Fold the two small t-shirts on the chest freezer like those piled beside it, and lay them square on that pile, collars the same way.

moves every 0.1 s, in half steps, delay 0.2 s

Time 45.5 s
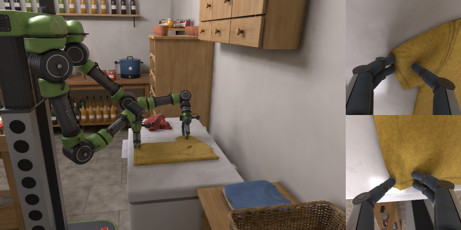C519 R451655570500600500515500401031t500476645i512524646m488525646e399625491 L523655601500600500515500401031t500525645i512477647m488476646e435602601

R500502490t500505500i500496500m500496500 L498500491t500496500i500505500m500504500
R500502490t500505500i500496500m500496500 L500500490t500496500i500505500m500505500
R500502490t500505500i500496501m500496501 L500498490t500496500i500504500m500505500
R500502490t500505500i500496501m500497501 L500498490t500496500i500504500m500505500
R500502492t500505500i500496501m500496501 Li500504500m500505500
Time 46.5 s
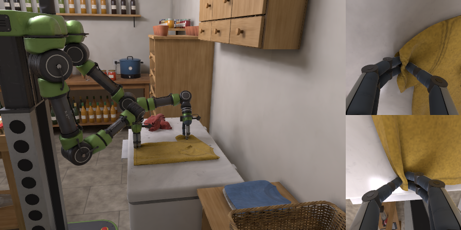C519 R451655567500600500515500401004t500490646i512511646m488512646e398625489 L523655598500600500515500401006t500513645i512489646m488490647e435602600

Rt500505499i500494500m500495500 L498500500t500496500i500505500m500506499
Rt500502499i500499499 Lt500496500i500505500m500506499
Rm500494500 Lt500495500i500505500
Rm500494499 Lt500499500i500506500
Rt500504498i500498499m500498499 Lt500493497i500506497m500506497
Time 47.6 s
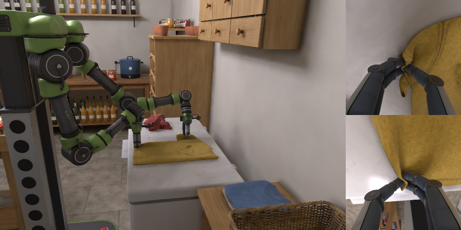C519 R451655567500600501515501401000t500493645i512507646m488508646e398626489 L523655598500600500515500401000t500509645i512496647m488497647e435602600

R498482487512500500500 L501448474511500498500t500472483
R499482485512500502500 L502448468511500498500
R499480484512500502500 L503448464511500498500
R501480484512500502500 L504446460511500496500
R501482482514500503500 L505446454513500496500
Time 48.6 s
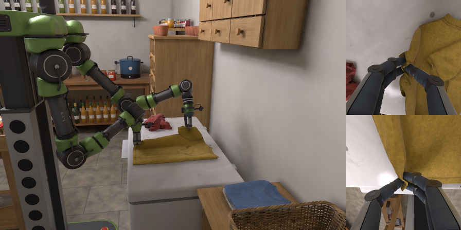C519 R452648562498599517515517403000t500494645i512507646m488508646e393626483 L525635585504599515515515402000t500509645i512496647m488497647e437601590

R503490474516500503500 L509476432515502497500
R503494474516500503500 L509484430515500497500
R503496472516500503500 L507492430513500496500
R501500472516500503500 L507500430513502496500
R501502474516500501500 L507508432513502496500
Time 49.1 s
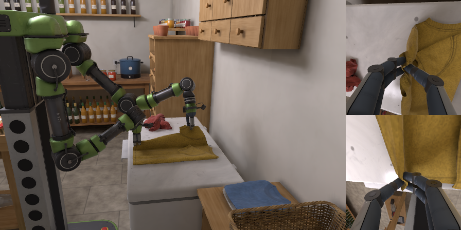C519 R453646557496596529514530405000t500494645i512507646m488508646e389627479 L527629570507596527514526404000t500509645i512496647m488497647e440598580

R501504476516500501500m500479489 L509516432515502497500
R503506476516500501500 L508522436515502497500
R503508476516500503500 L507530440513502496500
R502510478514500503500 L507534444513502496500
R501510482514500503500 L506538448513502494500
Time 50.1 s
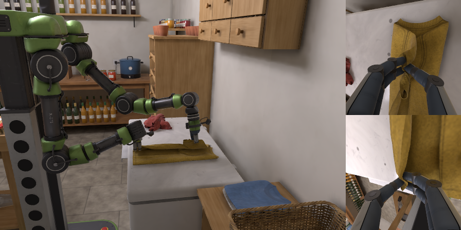C519 R455649548493587549513550414000t500494645i512507646m488508646e380626476 L531640547511589545514543411000t500509645i512496647m488497647e441593564

R500512492510500502500 L501542476509502498500
R500512492510500502500 L500538480509502498500
R499510494508500502500 L501532484507502497500
hold
R498502500
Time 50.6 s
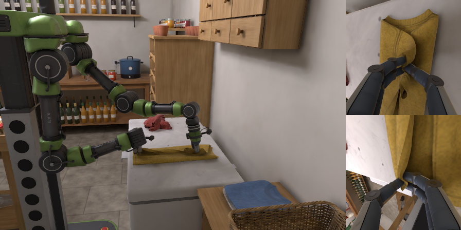C519 R455652545492583555512556418000t500494645i512507646m488508646e379626476 L532649541513585550513549414000t500509645i512496647m488497647e442589560

hold
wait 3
R498500502 L497500504
R497500504
L497498506
L497498504
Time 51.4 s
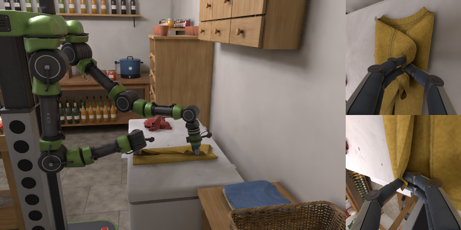C519 R455652545492582557512557419000t500494645i512507646m488508646e379626476 L532651540514585551513550414000t500509645i512496647m488497647e442589560

hold
hold
R497500506 L497498506
R496500509 L496498509
R495500513 L495500515498500502500
R495498517498500500500 L492500519498498502500
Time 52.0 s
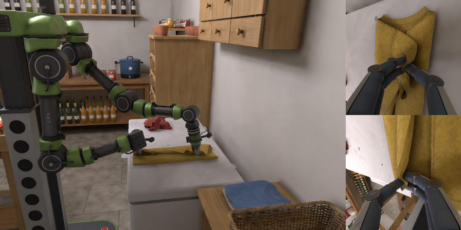C519 R455652546492582557512557419000t500494645i512507646m488508646e379626476 L532651541514585551513550414000t500509645i512496647m488497647e442589560

R494498519496500499500 L494500523498498502500
R494498521 L494500523498498502500
R494500521 L494500523498498502500
R494500519498498500500 L494500523496498501500
R495500517 L492500521
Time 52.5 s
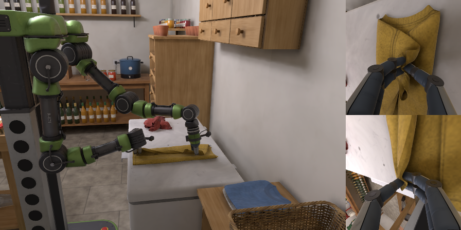C519 R454652549492583555512556418000t500494645i512507646m488508646e379626476 L531651544512586550513549414000t500509645i512496647m488497647e441592562

R497500516498500500500 L495500517498500502500
hold
hold
hold
hold
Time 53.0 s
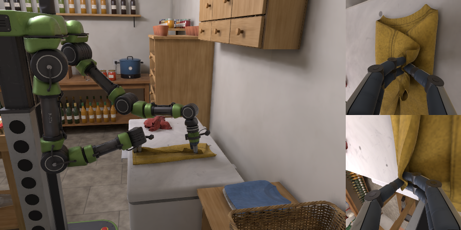C519 R454653552492584554512555417000t500494645i512507646m488508646e380626476 L530652548511587548513547413000t500509645i512496647m488497647e440594564

R498498502498500500500 L497488506496500499500
L496476509494500499500
R497496504 L495466515490500498500
R497496504498500500500 L494460519488500498500
R497496504496500499500 L493456525486500497500
R497496504 L492456531484498499500
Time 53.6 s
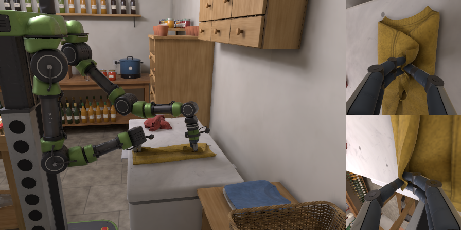C519 R454652552492584554512554417000t500494645i512507646m488508646e381626476 L530648549511588545513544411000t500509645i512496647m488497647e439596567

R497496506496500499500 L489458539484498501500
R497496506496500499500 L487458544484498501500
R497496506496500497500 L486462554484500501500
R497496504496500499500 L484466560484500501500
R497494504496500499500 L484474562483498503500
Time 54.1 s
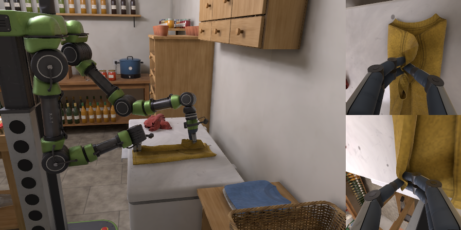C519 R453652553492585551513552416000t500494645i512507646m488508646e381626476 L529640555512593536514534407000t500509645i512497647m488497647e437599572

R497494504494500499500 L484484562483498503500
R497494504 L484492560483498503500
R497496504496500499500 L485496556485500501500
R497496504496500499500 L486498552487500502500
L485500548489500502500
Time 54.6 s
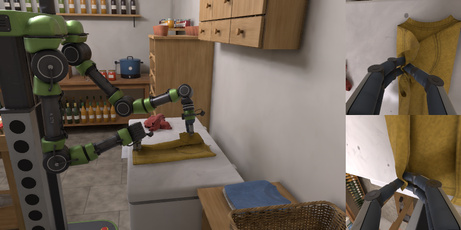C519 R453651554493587549513549414000t500494645i512507646m488508646e382626476 L526636567510596525515523404000t500509645i512497646m488497647e435602580

R497496504 L487500544489498502500
R498498502498500500500 L489502537491498502500
R498498502 L491502525
hold
hold
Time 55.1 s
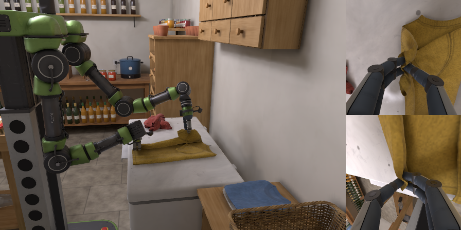C519 R453651554493588547513547413000t500494645i512507646m488508646e383626476 L523636577509598516515515402000t500509645i512497646m488497647e433604587

L498498500
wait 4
L498498498
hold
hold
hold
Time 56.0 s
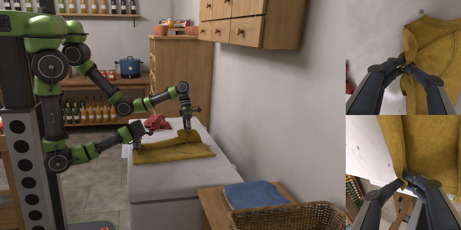C519 R453651554493588547513547413000t500494645i512507646m488508646e383626476 L523636578508598516515514402000t500509645i512497646m488497647e433604587

L500502492502500500500
R498500498 L501506482506502499500
R499502496502500500500 L503510472508502500500
R499502496504500501500 L506512467512500500500
R499502494 L507516463514500501500
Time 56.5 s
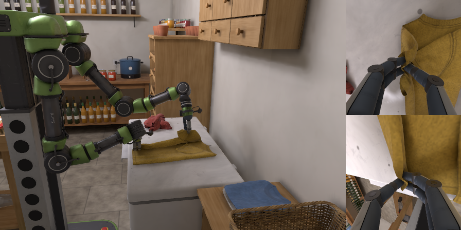C519 R453651554493588547513547413000t500494645i512507646m488508646e382626476 L524637576509598518515517402000t500509645i512497646m488497647e433604586

R499502494504500499500 L508520459516500499500
R499502494504500499500 L508522457516500499500
R497504495506500501500 L507526454518500499500
R499504496 L507528454518502499500
R499504494504500501500 L506532456518502499500
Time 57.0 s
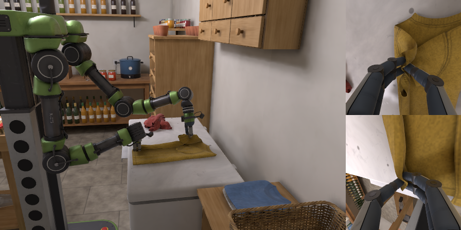C519 R453651553493587550513550414000t500494645i512507646m488508646e381626476 L526642568508595529515528405000t500509645i512497646m488497647e435602580

R499502494504500501500 L508530461518502499500
R497502493504500501500 L507530463518502499500
R497502495504500501500 L504528466516502499500
R497502495504500499500 L503526472516502499500
R499502496504500499500 L503522476515500499500
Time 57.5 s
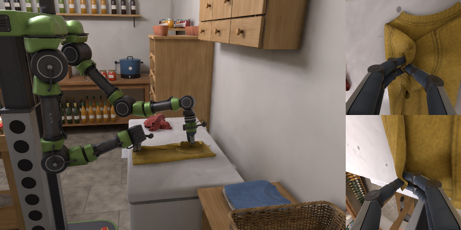C519 R453652552492585552513552416000t500494645i512507646m488508646e381626476 L527648561508591540513539409000t500509645i512497647m488497647e436600574

L503516482513500498500
R498502498502500500500 L500512488
hold
hold
hold
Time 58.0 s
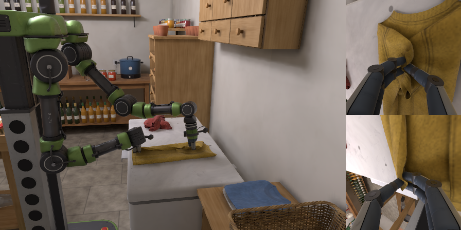C519 R453653551493584554513554417000t500494645i512507646m488508646e380626475 L528652556509587548513547413000t500509645i512496647m488497647e438597569

R498498500496500499500t500526483 L498498498496500499500t500473483i500521488
R500498498490500498500t500516490i500489494m500488494 L499496496492500498500t500482490i500511493m500512493
R501496496484500497500t500496498i500506499m500505499 L501496496488500500500t500502497i500492498m500493498
R501496496480500498500t500481500i500518500m500517500 L501496496486500499500t500517500i500480500m500480500
R499496494478500498500t500478501i500520501m500519501 L501496494482500501500t500520501i500477501m500477500
R499496494476500497500t500481501i500517501m500516501 L500496492480498500500t500518502i500481501m500481501
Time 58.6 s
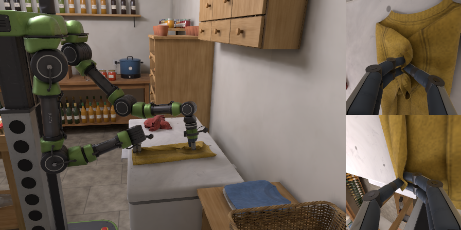C519 R454653550493588548513548413006t500489644i512512645m488512645e381626476 L529652555509590543513542410004t500512644i512490645m488491646e438598570

R500496492474500495500t500492501i500507501m500507501 L500496492480498498500t500507500i500492500m500491500
R502496492472500495500t500499500 L500496492480498498500t500501500i500498500m500498500
R502498492474500495500 L499496494482500499500
R500498492476500495500t500501500 L499496494482500501500
R499496494480500496500 L499496494484500499500t500494499i500504499m500505499
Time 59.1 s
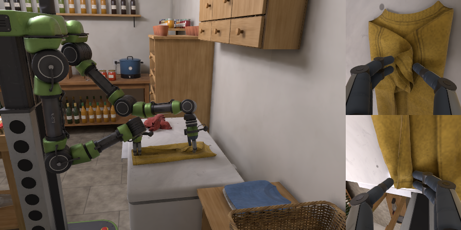C519 R454652549495594533514533407038t500472645i512527647m488527647e383626476 L529651553509594532515530406037t500527645i512473646m488473646e437599572

R499496494482500497500 L500496492486500499500t500500501i500501500m500501500
R500496492486500499500 L500500490488500500500t500501500m500499500
R502494490 L503502484490500500500
R503492486492500498500 L504504478490500500500
R503490484494500499500 L505502472490500500500
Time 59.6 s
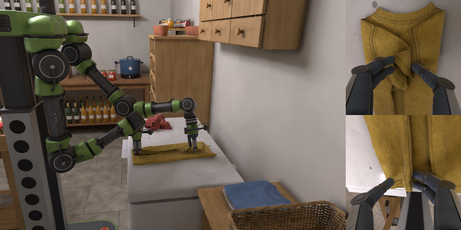C519 R454652546497598520515520403037t500473645i512526647m488527647e386627478 L529651551509597521515520403035t500527645i512475646m488474646e437599574

R502488480492500498500 L506502467490500500500i500499500
R502486478492500498500 L507500463492500500500
R504484478493502497500 L510500457493500497500
R504482478493502495500 L513498454493500497500
R504480480493500493500 L515498452493500495500
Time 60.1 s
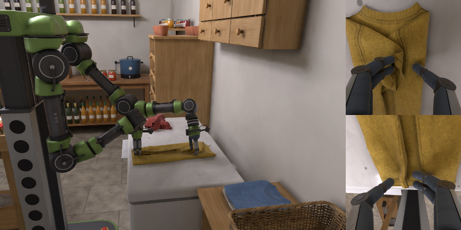C519 R455650542498599515515515402037t500473645i512526647m488527647e387627478 L531652544509598515515514402036t500527645i512474646m488474646e439597572

R502478478494500491500 L513498456493500495500
R502476480494500489500 L508496461495500493500
R502476480494502489500 L504492466495500493500
R503476482494502489500 L497482473496502491500
R503478484496502489500 L494474478496502491500
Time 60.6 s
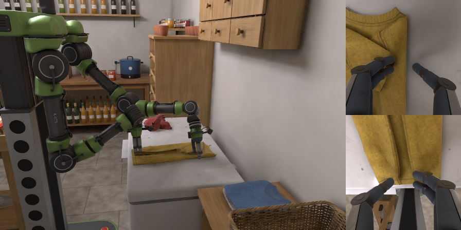C519 R457646538504599512515511402037t500473645i512526647m488527647e387627478 L534652536513599511515509402036t500527645i512474646m488474646e441595570

R503478486496500491500 L491466484498500491500
R500480488496500491500 L489462486497500493500
R502480490 L488462490497500493500
R500482492497500493500 L487464493
L491474496499500496500
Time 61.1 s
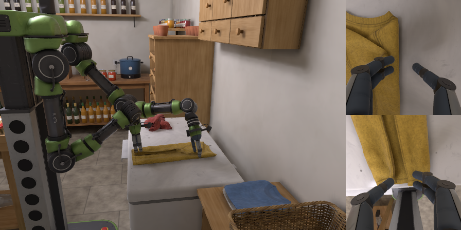C519 R458641535511599508515506401037t500473645i512526647m488527647e386627477 L533645531519598509515506401036t500527645i512474646m488474646e437598568

hold
hold
L498498502
hold
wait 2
R499498494500504500500t500496500i500504500m500504500 L496494511498498500500t500505500i500495500m500495500
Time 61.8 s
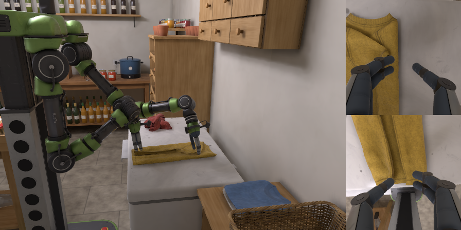C519 R458640534513599507515505401037t500473645i512526647m488527647e386627477 L532643531520598508515505401036t500527645i512474646m488474646e436599568

R500498488500506500500t500492500i500508500m500507500 L494488523498494502500t500508500i500492500m500492500
R500498480500508502500i500507500 L490484533496492501500
R500498478500510502500 L487482538496490501500
R499498475500510502500 L482482541496488501500
R499498473500512502500 L479480545496486501500
R499498471502512502500 L475480548496486501500
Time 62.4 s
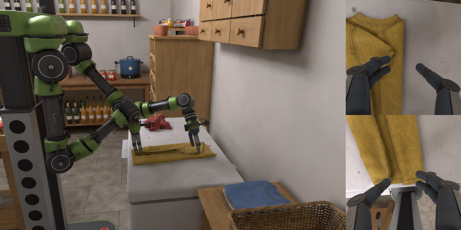C519 R458640531513599507510506401051t500465645i512533647m488533647e384626477 L531640536519598507520503402051t500534645i512466646m488466646e434602572

R500498469502514502500 L468480551494486501500
R500498469500514502500 L464482552494484501500
R500498469500514502500 L458484551493482503500
R499498471500516502500 L453488554493482503500
R499498475499516504500 L446490557493480503500
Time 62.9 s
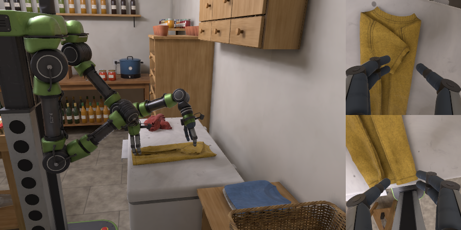C519 R459639525512599506501506400051t500465645i512534647m488533647e381626476 L525637546518598505530499404051t500535645i512466646m488466646e428608577

R498498479499518504500 L433492561493480503500
R497498483501518504500 L419494562493478503500
R496498487502518502500 L404494563493478503500
R496500491502520502500 L393494561493476503500
R495500495502524502500 L384494555491476502500
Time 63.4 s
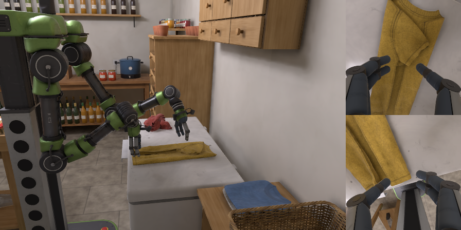C519 R459639520509599506489507401051t500465645i512534647m488533647e379626476 L513635557516599502543495410051t500535645i512466646m488466646e415616583

R494502499501526504500 L379496546491476504500
R494504501503528505500 L382498530491476504500
R492506498503528505500 L387500515493476505500
R492508498504528503500 L389506497495476505500
R492510498502526502500 L387510483495476505500
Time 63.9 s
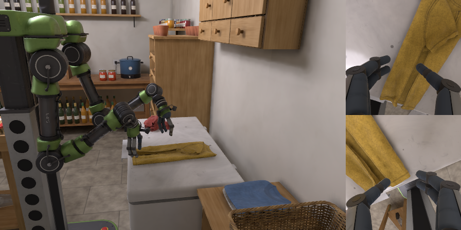C519 R458640519508600506472508404051t500465645i512534647m488533647e376626475 L489634567514599498558491419051t500535645i512466646m488466646e394624587

R492512498502526502500 L386516470495478507500
R492512500504526503500 L387522462495478507500
R494512501504526503500 L396528460495478507500
R494514499504526503500 L406530462497478506500
R496514499502522502500 L421532467497478506500
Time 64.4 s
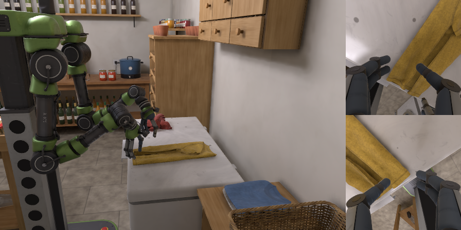C519 R457642519506600506454509412051t500465645i512534647m488533647e371625473 L466637562510599497571490430051t500535645i512466646m488466646e372627588

R498516500502516502500 L436530472495480505500
R498516502 L454530477495484503500
R498518502 L468528484497490504500
R497520504500502500500 L480528488500494502500
R497520504 L487526491
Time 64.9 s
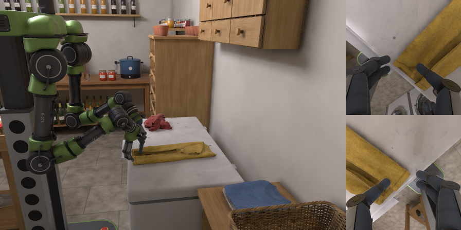C519 R456645519505600507443509418051t500465645i512534647m488533647e369624471 L452644556508600495580491441051t500535645i512466646m488466646e358625593

R499520504 L491526494
R497520504 L493526495
R499520504 L494524497
R497518504 L496520497
hold
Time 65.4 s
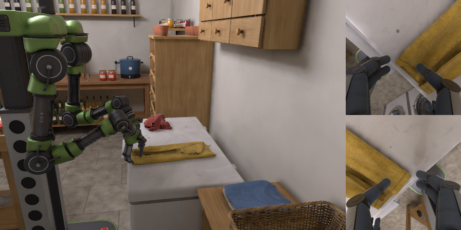C519 R456649520505600507442509419051t500465645i512534647m488533647e368624470 L450649555507600496581492442051t500535645i512466646m488466646e356625594

L498508500
L498502500
hold
hold
hold
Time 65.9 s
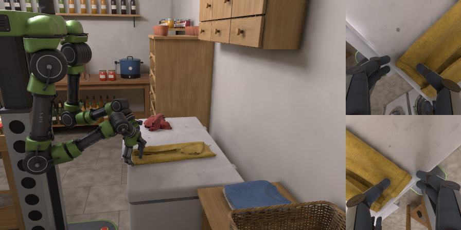C519 R456652520505600507442509419051t500465645i512534647m488533647e367624470 L450652554507600495581492442051t500535645i512466646m488466646e354625594

hold
R500500500
R500500498
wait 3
R499514504t500504500i500496500m500495500 L499516494t500496500i500504500m500504500
R498528508t500505500i500495500 L500530490i500505500
R500528510t500505500i500495500m500495500 L502530490t500496500m500505500
R502518509t500505500i500495500m500494500 L503518493t500496500i500505500m500505500
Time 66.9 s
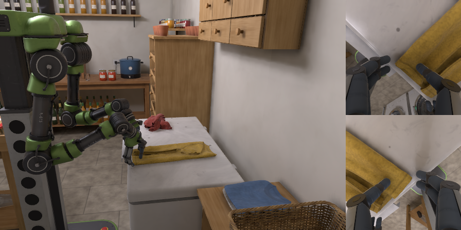C519 R456653520505600507442509419048t500466645i512532647m488532647e367624470 L450653554507600495581492443049t500533645i512468646m488467646e354625595

R503506507t500505500i500495500m500494500 L505506493t500496500i500505500
R504506509t500505500i500495500 L505504493t500496500m500504500
R506506509t500505500i500495500m500495500 L507504493t500496500i500504500m500504500
R506506509t500505500i500495500m500495500 L509504496t500496500i500504500
R507504507t500505500i500495500m500495500 L509504496t500496500i500504500m500504500
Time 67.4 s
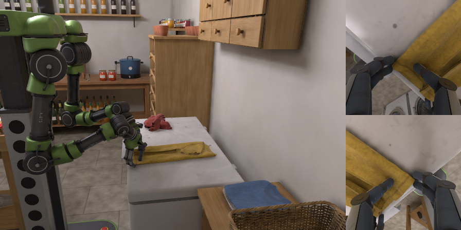C519 R457655522505600507442508419035t500474645i512525647m488526647e368624470 L450655552507600495581492442037t500527645i512474646m488472646e355625595

R505504507t500505500i500495500m500495500 L509504496t500496500i500504500
R505504507t500505500i500495500m500495500 L507504495t500496501i500504501m500504501
R504504509t500505500i500495500m500495500 L507502495t500496501i500504501
R504504509t500505500i500495500 L507502495t500496500i500504500m500498500
R505504507t500505500i500495500m500496500 L507504495t500495500i500506500m500498500
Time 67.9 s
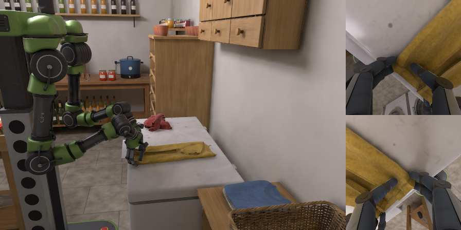C519 R458655523505600507443508419023t500480645i512519647m488521646e369624470 L452655551507600495581492442028t500521645i512479646m488475646e357625594

R503502505t500505500i500495500m500496500 Lt500495500i500506500
Rt500505500i500495500m500496500 Li500505500
Rt500505500i500495500m500496500 L502504500t500496500i500506499m500499500
R500502500t500505500i500495500m500496500 Lt500495500i500506499
Rt500505500i500495500m500496500 Li500505500
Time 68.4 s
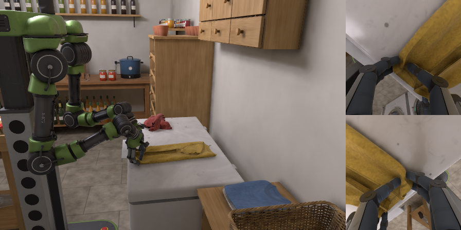C519 R458655524505600507442509419010t500487645i512512647m488516646e370625470 L453655550507600495581492442019t500515645i512486647m488473646e358625594

Rt500505500i500495500m500495500 Lt500495500i500505500
Rt500500499i500494500m500495500 L498504502500500500500t500495500i500505500
Ri500493499m500494500 L498504502t500495500i500505500
Ri500492499m500494500 Lt500501500i500505500
R500504500t500501500i500493499m500493499 Lt500501500i500506500
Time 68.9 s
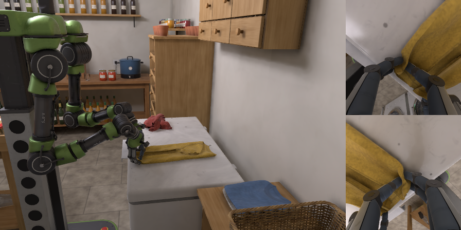C519 R459655524506600507442509419003t500488646i512506648m488510647e370625470 L453655550507600495581491443010t500509646i512493647m488472646e358625594

Rt500501500m500493499 Lt500498499i500502499
Rt500501500m500493499 Lt500487495i500509495m500508499
Rt500502499i500496498m500497499 Lt500478488i500516490m500516496
Rt500513494i500488494m500490495 Lt500472483i500522487m500521493
R500502500t500523488i500480489m500482490 L500500502i500524487
R500496500t500530483i500475486m500477487 L500494502m500509497
R500488500 L500488502
